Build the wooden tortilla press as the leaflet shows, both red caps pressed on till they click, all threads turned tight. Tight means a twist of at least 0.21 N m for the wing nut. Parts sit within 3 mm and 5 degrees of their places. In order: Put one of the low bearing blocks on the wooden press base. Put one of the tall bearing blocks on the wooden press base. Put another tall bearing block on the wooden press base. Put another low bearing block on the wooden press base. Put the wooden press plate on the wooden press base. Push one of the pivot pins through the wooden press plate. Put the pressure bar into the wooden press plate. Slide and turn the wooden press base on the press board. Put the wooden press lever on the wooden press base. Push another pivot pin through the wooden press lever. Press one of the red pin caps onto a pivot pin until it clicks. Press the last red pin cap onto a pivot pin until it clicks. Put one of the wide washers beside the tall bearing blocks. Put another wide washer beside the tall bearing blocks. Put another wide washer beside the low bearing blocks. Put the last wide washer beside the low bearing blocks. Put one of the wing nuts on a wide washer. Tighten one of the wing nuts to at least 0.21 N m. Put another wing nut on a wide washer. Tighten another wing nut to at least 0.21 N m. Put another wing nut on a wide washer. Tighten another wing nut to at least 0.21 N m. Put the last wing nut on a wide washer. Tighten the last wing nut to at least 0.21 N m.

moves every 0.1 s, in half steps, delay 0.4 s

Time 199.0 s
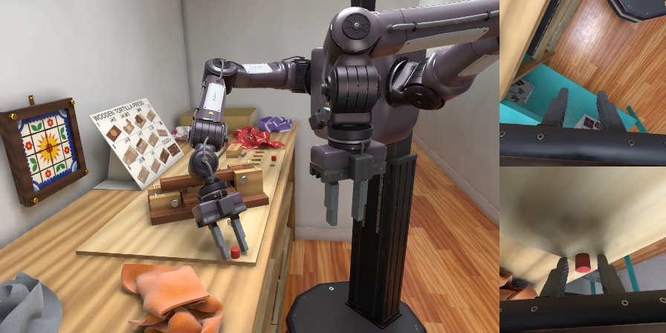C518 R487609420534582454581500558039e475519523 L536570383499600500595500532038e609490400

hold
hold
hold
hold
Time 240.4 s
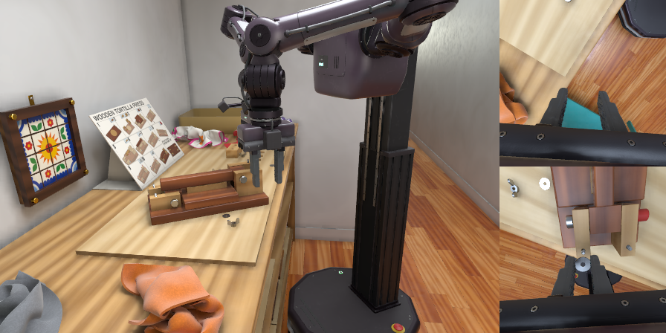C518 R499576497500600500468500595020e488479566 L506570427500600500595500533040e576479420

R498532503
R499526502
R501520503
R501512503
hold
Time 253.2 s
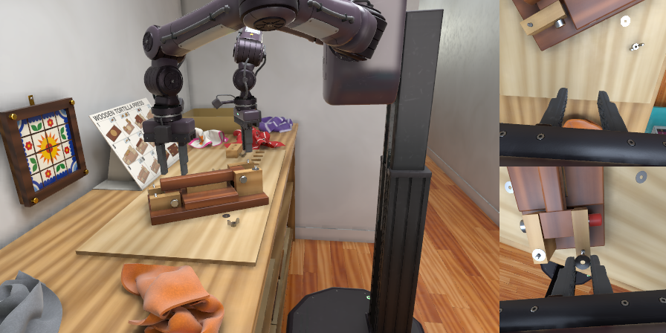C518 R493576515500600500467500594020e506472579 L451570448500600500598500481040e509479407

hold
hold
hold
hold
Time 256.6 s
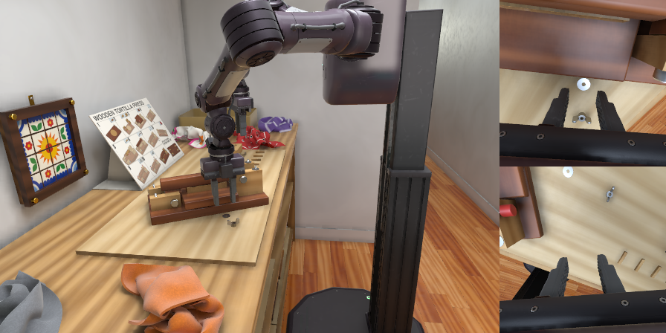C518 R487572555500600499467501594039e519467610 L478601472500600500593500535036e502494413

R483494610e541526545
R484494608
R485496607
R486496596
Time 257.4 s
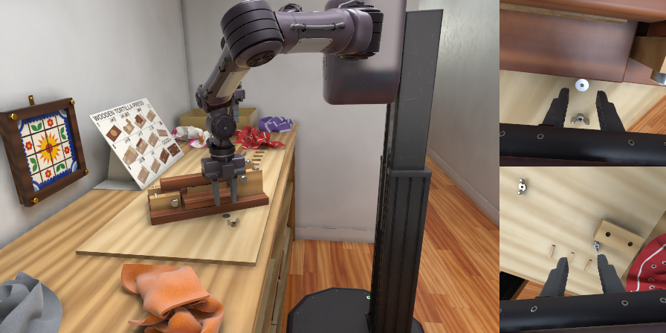C518 R479570603500600499467501594039e541473633 L478601472500600500594500535036e502494413

hold
hold
hold
hold
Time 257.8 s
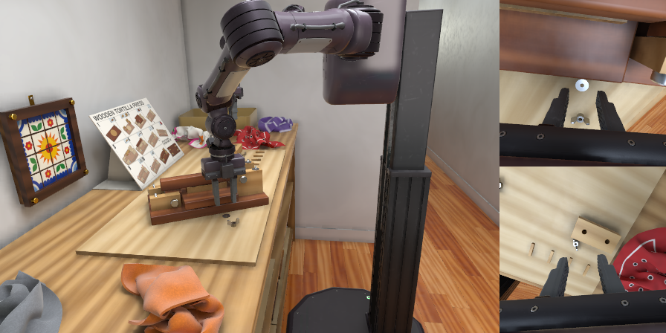C518 R477569614500600499467501594039e544474635 L478601472500600500594500535036e502494413

hold
hold
R502500497
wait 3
L501516498
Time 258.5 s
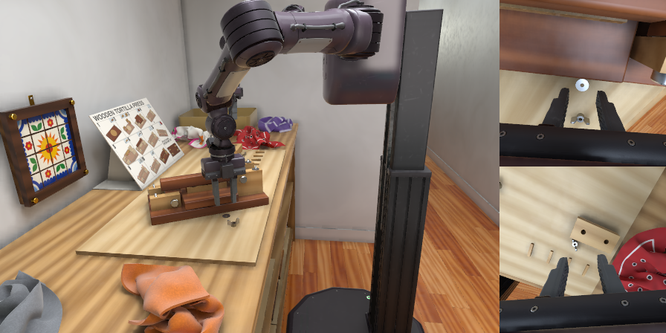C518 R477569614500600500467500594039e544474635 L478601472500600500594500535036e502494413

L502532497
L502540497
L501538498
L503526499
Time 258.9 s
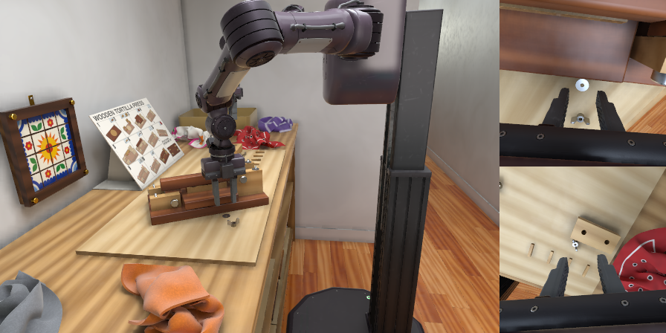C518 R477570614500600500467500594039e544474635 L478601472500600500594500535036e502494413

L503514499
hold
hold
R501498498 L503502499500500500464
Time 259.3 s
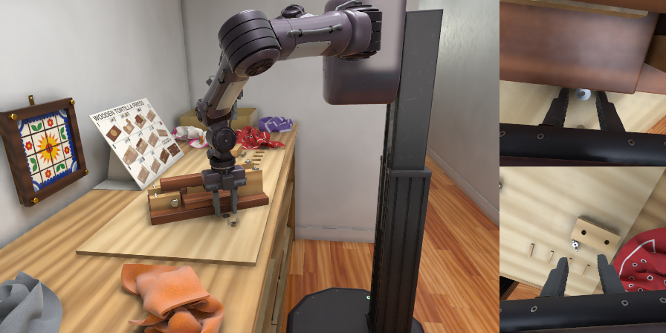C518 R477570614500600500467500594039e544474635 L477610472500600500594500535036e500498414

hold
hold
hold
hold
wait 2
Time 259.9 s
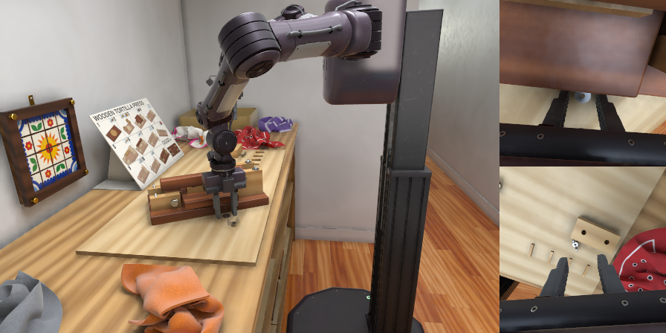C518 R477569614500600500467500594039e543474635 L478611472500600500594500535036e500499415

hold
L501484498
L501462498e502480497
L500436500500504500500e504466493
Re495502497 L498416499500508500500e509460489
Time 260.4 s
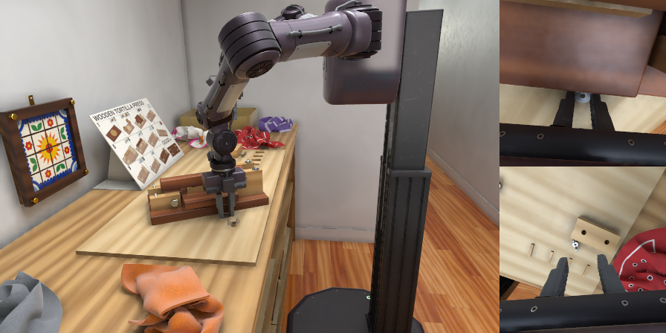C518 R477569614500600500467500594039e543474635 L478611472500600500594500535020e500499415

L493404500500520500500e511456488
L486404501500532500500
L469420501499544497500
L453442501499552497500
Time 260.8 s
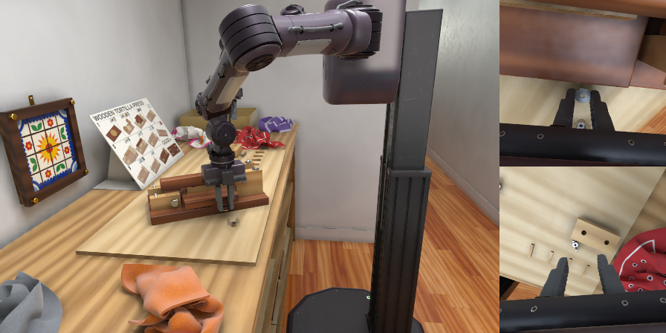C518 R476569614500600500467500594039e543474635 L477603472500600500594500534020e501495413

L436468502500560500500
L425488503499566502500e472482541
L417498503500568500500e468486548
L416498502500570500500e468490551
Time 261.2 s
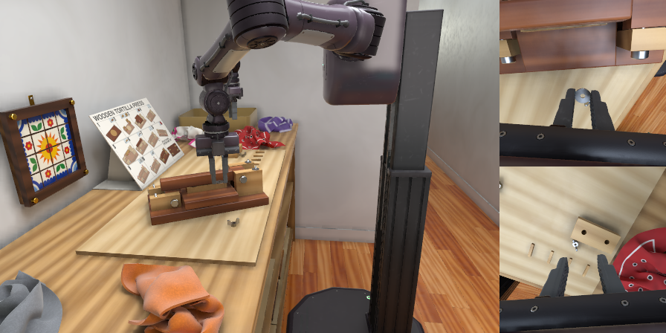C518 R477569614500600500467500594039e543474635 L473584472500600500599500512020e504486411

L417498503501570503500e468488560
L417498503501570503500
L420502502501570503500
L426508501499568502500e470518564
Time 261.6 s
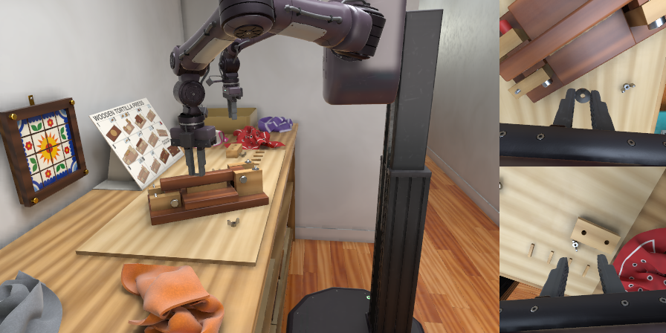C518 R476569614500600500467500594039e543474635 L457580473501600500593499464020e499482418

L442520501499558502500e474526557
L465528501500546500500e481532540
L485520498502526501500
hold
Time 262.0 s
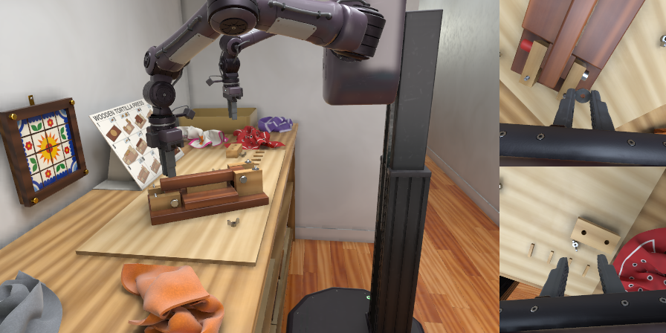C518 R477569614500600500467500594039e544474635 L438580473500600500562500422020e492480431

L504498498
L503498499500500500500
L503498499
L503502499
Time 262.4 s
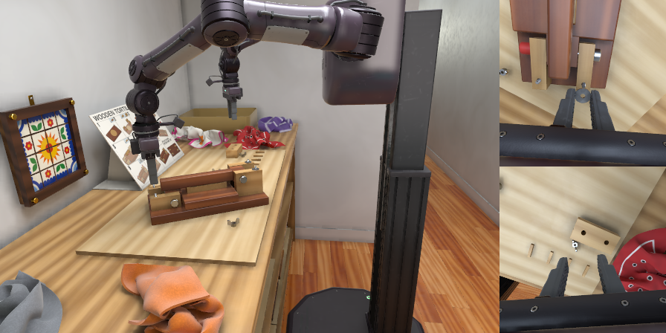C518 R476570614500600500467501594039e544474635 L429585474500600500533500405020e489485439

L502516497
L502530497
L504532498
L504526498
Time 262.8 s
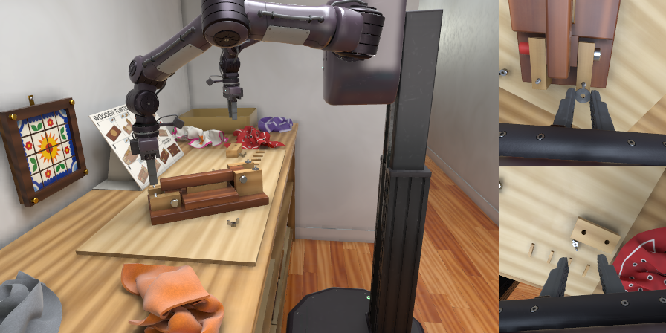C518 R477569614500600500467500594039e544474635 L429585474500600500532500405020e489485439

L503518499
L503512499
hold
hold
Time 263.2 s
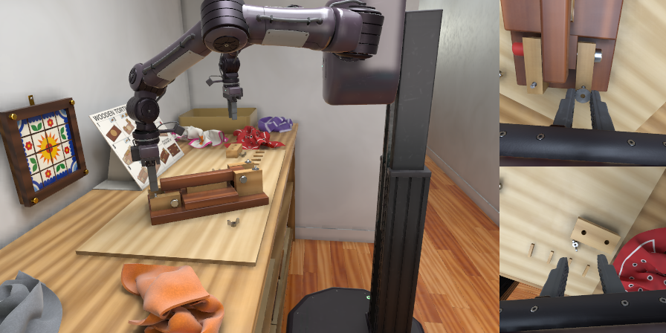C518 R477570614500600500467500594039e544474635 L429590474500600500532500405020e488488440

L503502499
hold
hold
hold
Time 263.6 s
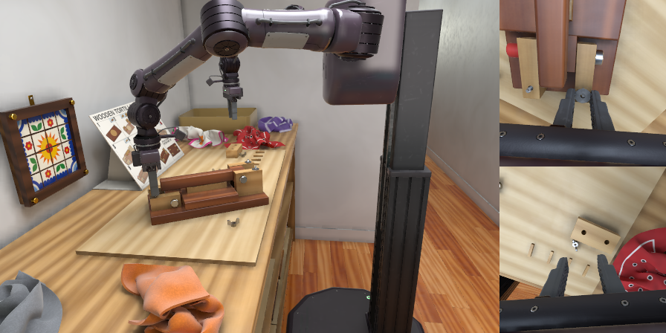C518 R477569614500600500467500594039e544474635 L429593474500600500532500405020e488489440

hold
L504496498
R503498499
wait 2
L503502499
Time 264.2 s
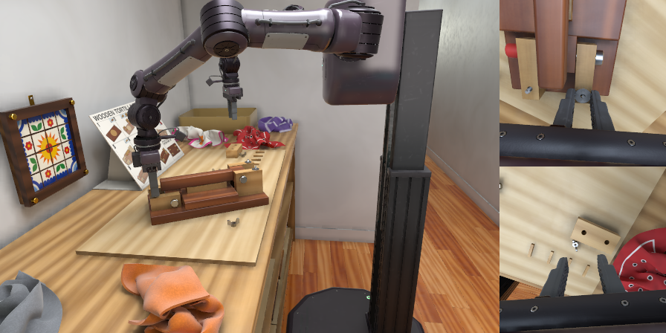C518 R477569614500600500467500594039e544474635 L429593474500600500532500405020e488490440

L503506499500500500518
L503506499
L504504498
hold
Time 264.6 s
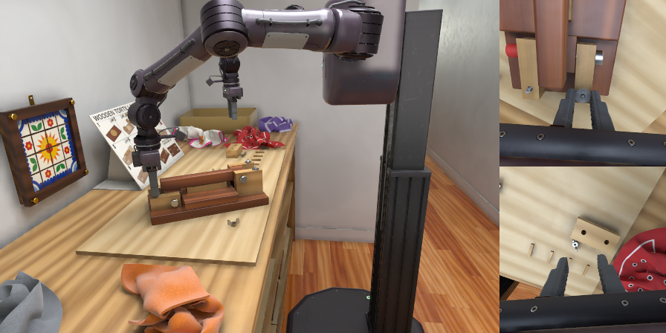C518 R477569614500600500467500594039e544474635 L429593474500600500532500405020e488489440

hold
L503500499
hold
hold
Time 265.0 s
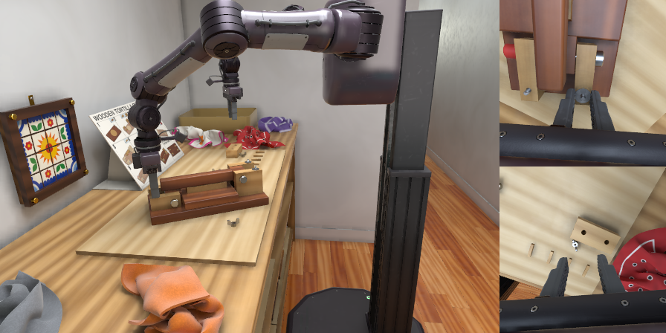C518 R477569614500600500467500594039e544474635 L429594474500600500532500405020e488490440

hold
L503480499
L503460499
L504440500
L509430508500496500500
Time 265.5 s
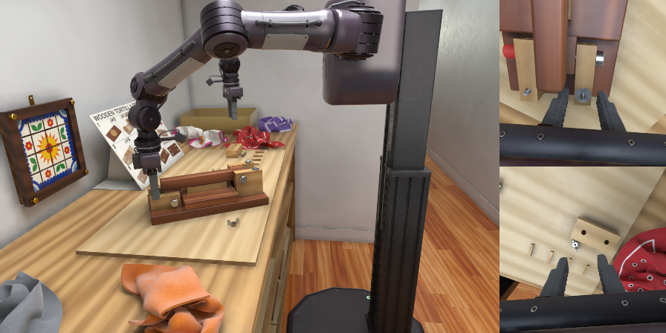C518 R477569614500600500467500594039e544474635 L429594474500600500532500405038e488490440

L518444533500482500500
L530468561500468500500
L540488583498458499500e490502538
L545496595500454500500e487506546
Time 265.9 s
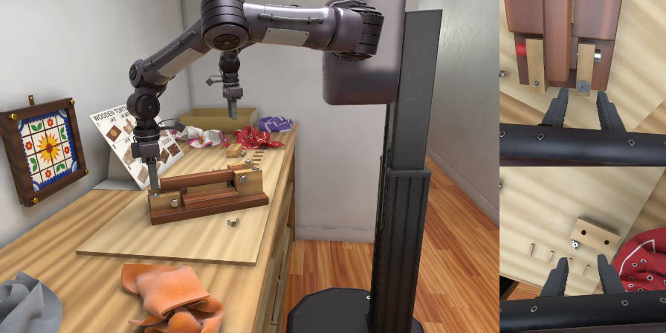C518 R477569614500600500467500594039e544474635 L429587474500600500532500405038e489486439

L545500598500452500500
L546500596500452500500
L546502593500452500500e490510561
L545508590500452500500e493508565
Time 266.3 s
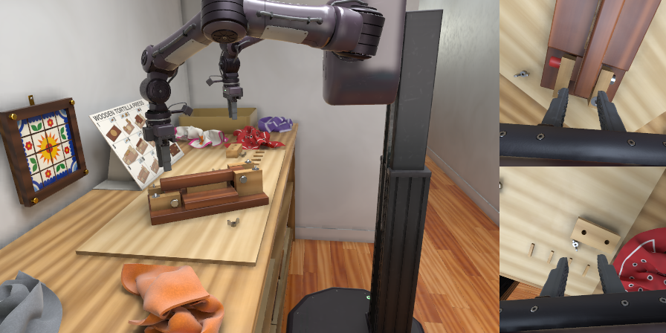C518 R477569614500600500467500594039e544474635 L436579489500600500556500417038e488483441

L542520584500456500500e494518566
L537536579502460501500e496532562
Re492492493 L533554570502464501500
L530566561501468498500
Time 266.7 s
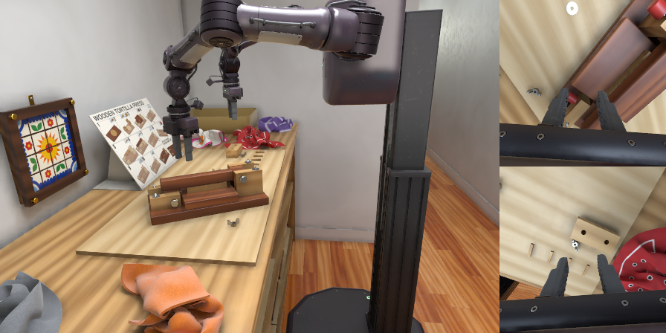C518 R477570614500600500467500594039e544474635 L445579510500600499582500442038e486485451

L527566550501472498500
L521558540502478501500
L516542528501486503500
L510524515499492502500
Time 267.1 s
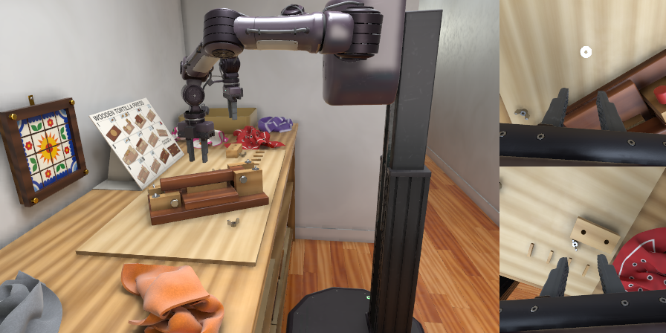C518 R477570614500600499467501594039e544474634 L452587526500600499594500466038e485491465

L506510506500496500500
hold
hold
hold
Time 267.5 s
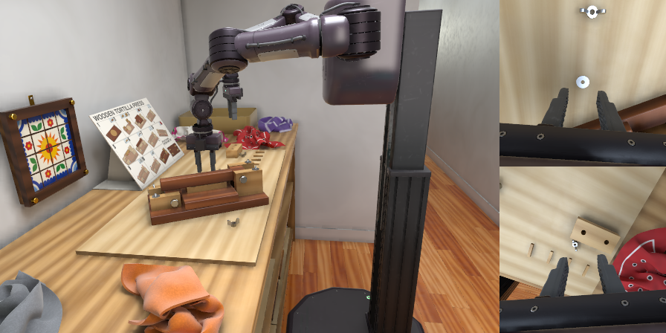C518 R477570614500600500467501594039e544473634 L456600535500600500598500482038e487501474

hold
L502498497
L501498494
hold
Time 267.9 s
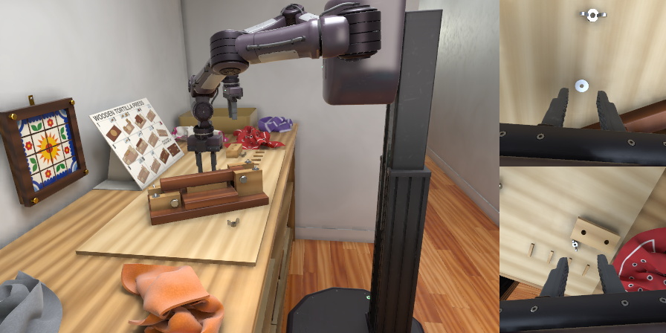C518 R477569614500600500467500594039e544473634 L457601536500600500599500484038e487502476

hold
hold
L501514498
L501532498
L502540497
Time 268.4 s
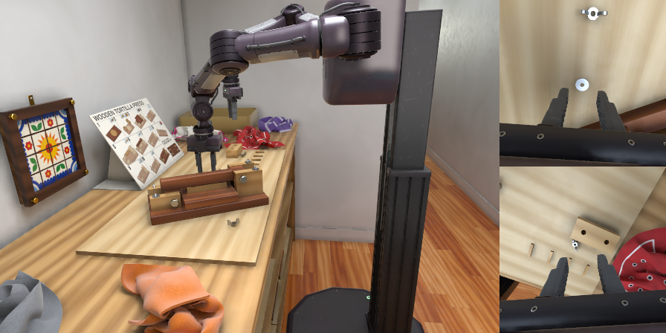C518 R477569614500600500467501594039e544473634 L457601536500600500599500484038e487502475

L502536497
L502526497
L504514498
L504504498
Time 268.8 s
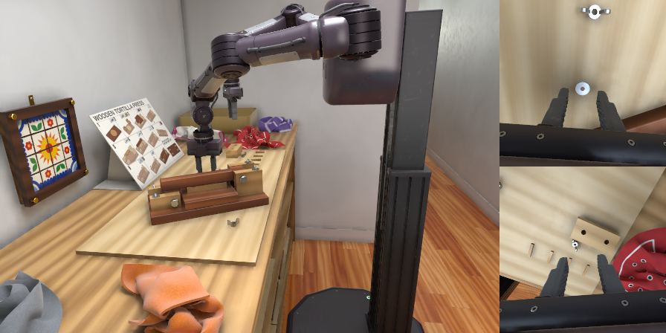C518 R477569614500600500467501594039e544473634 L456606536500600499599500484038e488504476

hold
L504502498500500500463
hold
hold
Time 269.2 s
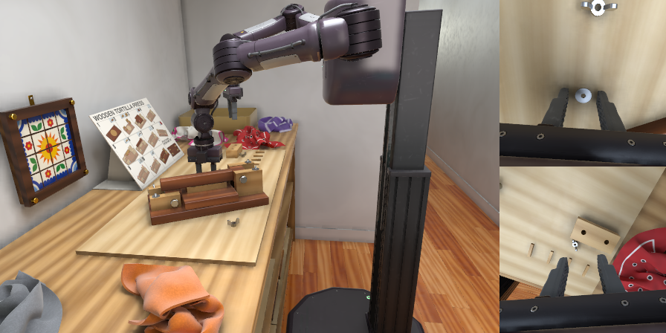C518 R477569614500600500467500594039e544473634 L456611536500600500599500484037e489507478

hold
hold
hold
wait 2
L502484497
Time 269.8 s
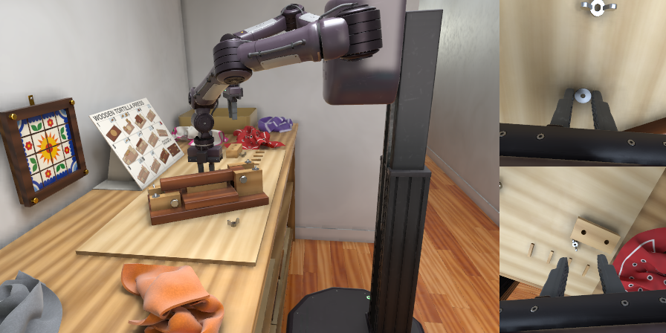C518 R477570614500600500467501594039e543473634 L456611536500600500599500484020e489507478

L502464497
L498438492500504500500
L492422482500510500500
L478418462500522500500e489446471
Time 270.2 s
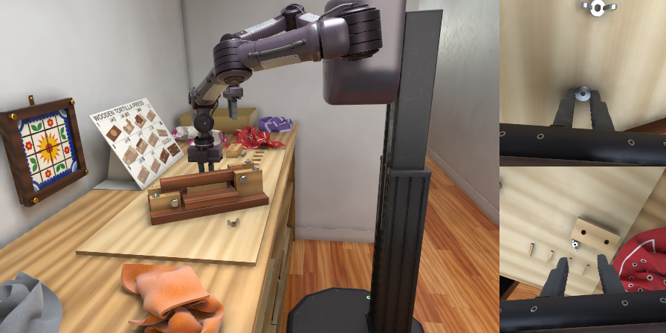C518 R477569614500600500467501594039e543473634 L456611536500600500599500484020e489508478

L465424445501536498500e490440464
L454438432501546498500
L447456423500550500500
L441478418500554500500
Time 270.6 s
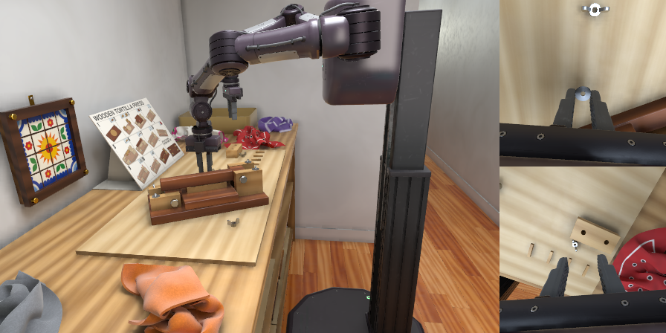C518 R477570614500600499467501594039e544473634 L455599534499600500598500480020e487501473

L439490414500558500500
L438496411500560500500
L439498414499560502500
L446498421499554502500
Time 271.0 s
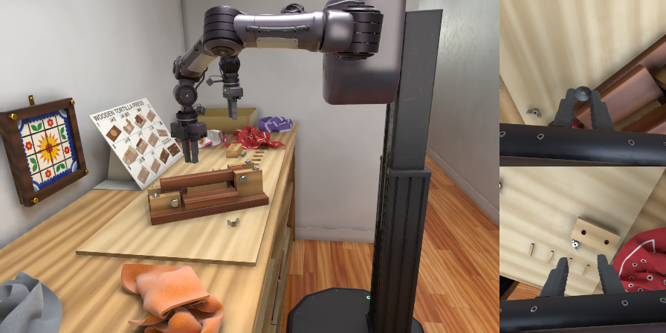C518 R477569614500600500467501594039e543473634 L445586521500600500587500450020e485489464

L454498432499544502500e499510502
L468498451502532501500e499518502
L485500470500520500500e497516505
L495498485
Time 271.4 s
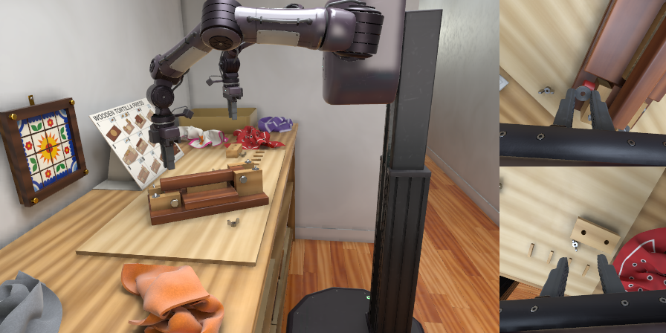C518 R477569614500600500467501594039e544473634 L431585502500600500556500417020e486486458

hold
hold
hold
hold
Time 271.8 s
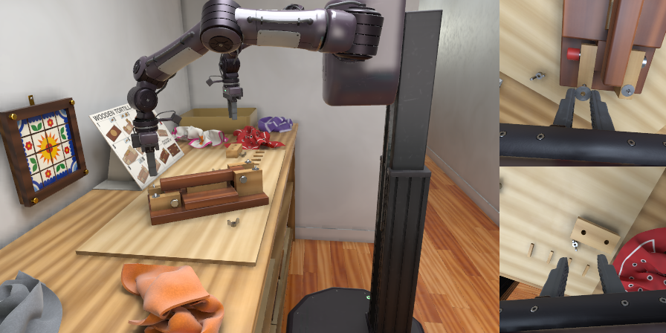C518 R477569614500600500467501594039e544473634 L423585491500600500534500406020e485487457

hold
hold
L505500496
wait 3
L502516497500502500500
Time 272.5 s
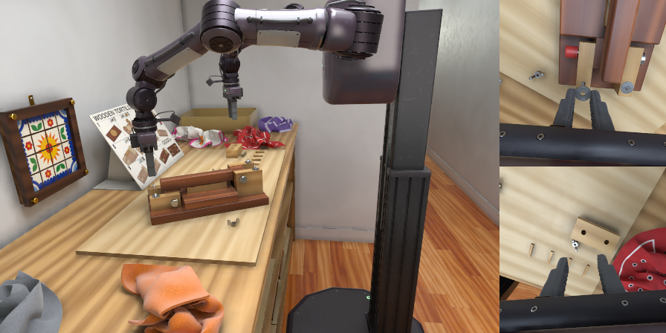C518 R477569614500600500467501594039e544473634 L423585491500600499533500406020e485487457

L499532495
L499534495
L502526497e501532514
L504518498502500501500e500528507
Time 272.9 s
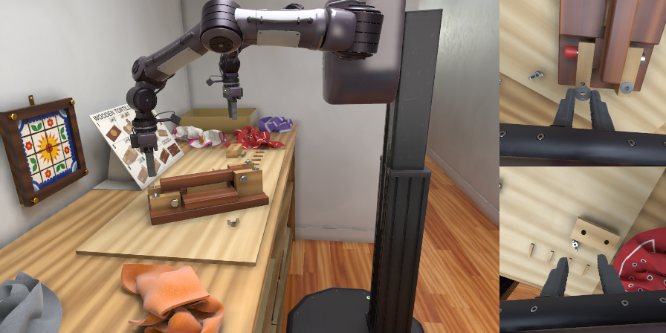C518 R477569614500600500467500594039e544473634 L423585491500600499533500406020e485488457

L505512496
hold
L504502498
L504500498
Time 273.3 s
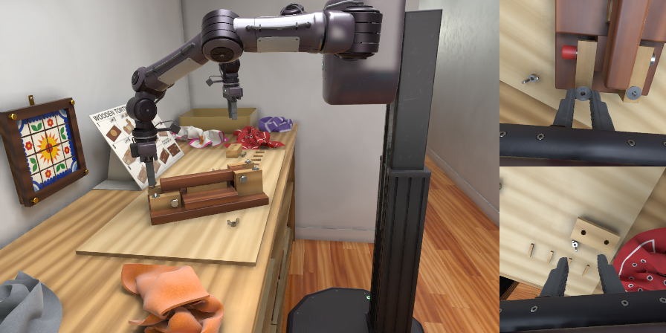C518 R477570614500600500467501594039e544473634 L422592491500600499532499405020e485493459

hold
hold
hold
L504502498
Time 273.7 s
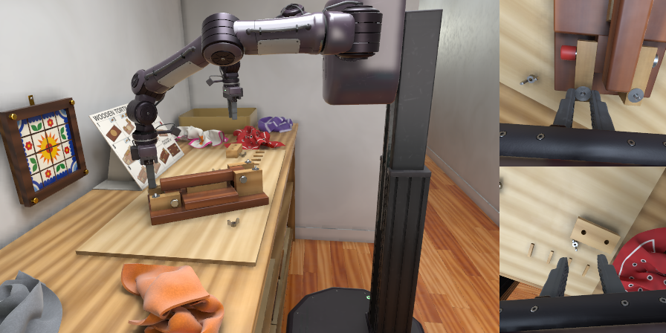C518 R477569614500600500467500594039e544473634 L422594491500600500532500405020e485494459

L504506498500500500519
L504506498
L504504498
hold
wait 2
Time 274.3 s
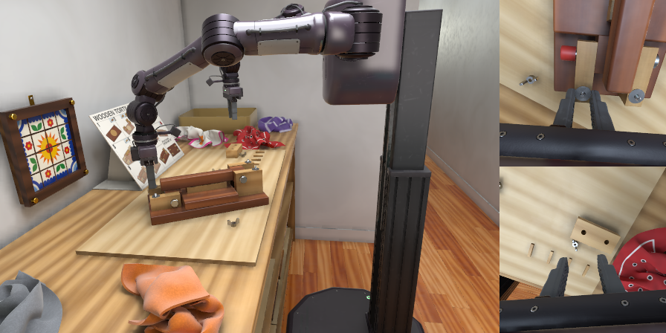C518 R477569614500600500467501594039e544473634 L422594491500600500532500405020e485495459

hold
hold
L505478496
L507454495500500500494
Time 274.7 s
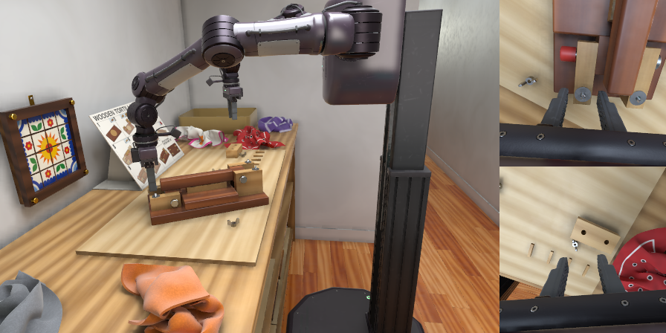C518 R477569614500600500467501594039e544473634 L422595491500600500532500405039e485496459

L518436489
L534434481
L562446464500498500500
L589462450
L601478445
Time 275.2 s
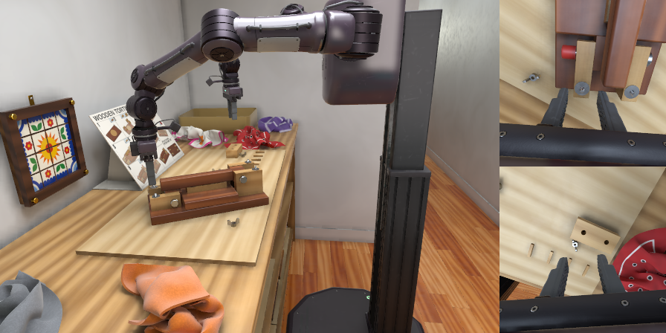C518 R477570614500600499467501594039e544473634 L423589490500600500532500405039e485492457

L605488443
L605496443e546490413
L604502444
L600516447501498498500
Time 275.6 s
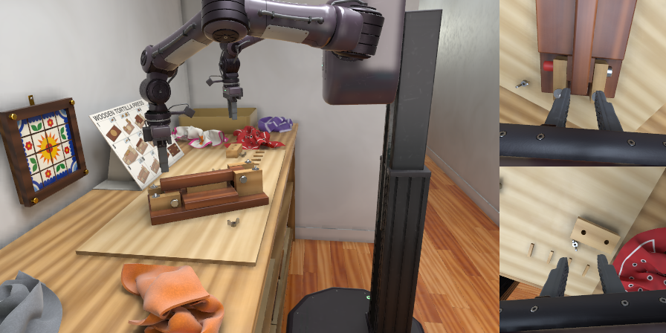C518 R477570614500600499467501594039e544473634 L435579484499600500533500406033e489483438

L593530450
L584550454
L574566460
L564572465
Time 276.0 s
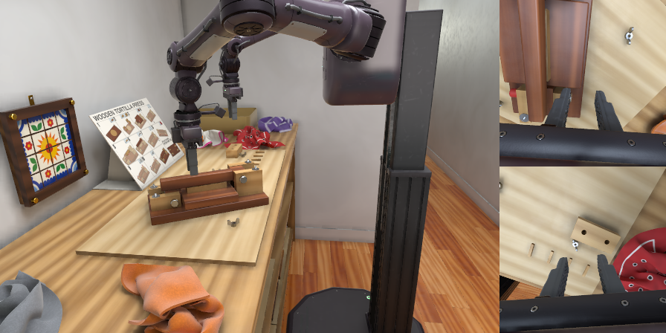C518 R477569614500600500467501594039e544473634 L460578470499600500533500406033e500481417

L553568473
L537550480
L523528488500498500500
L512512495
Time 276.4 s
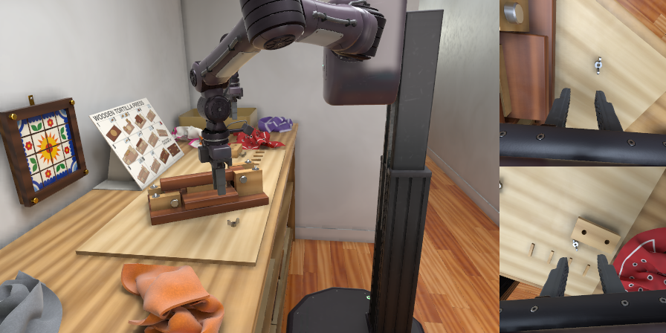C518 R477569614500600500467500594039e543473634 L477590461500600500534500406033e510487404

hold
hold
hold
hold
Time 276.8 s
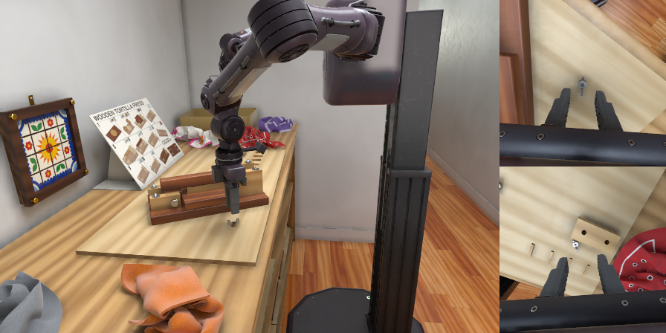C518 R477569614500600500467500594039e543473634 L484600457500600500535500406033e514492401

hold
L499498502
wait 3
L503522499e494520503
Re495500497 L500544500e491536508
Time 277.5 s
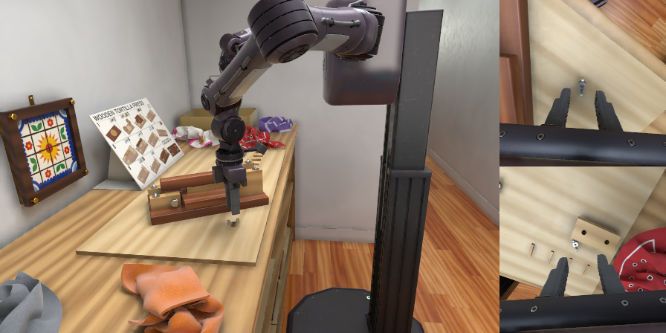C518 R477569614500600500467500594039e543473634 L484600457500600500535500406033e514492401

L500548500
L500538500
L503522499
L503506499
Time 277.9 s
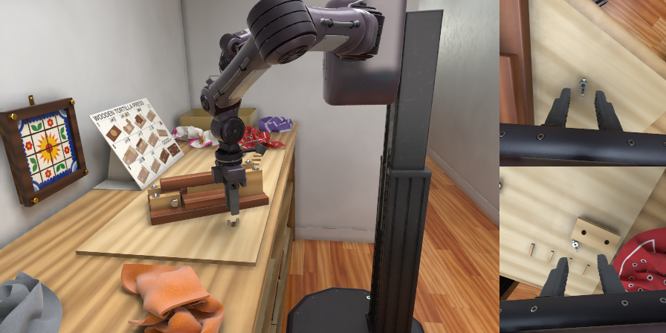C518 R477569614500600500467500594039e543474634 L483601457500600500535500406033e513494401

hold
L503498499500500500468
hold
L500500500
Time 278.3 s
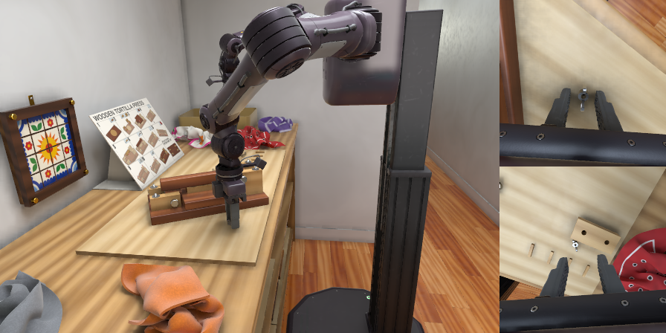C518 R476569614500600500467500594039e543473634 L483610457500600500535500406033e511498403

hold
hold
hold
hold
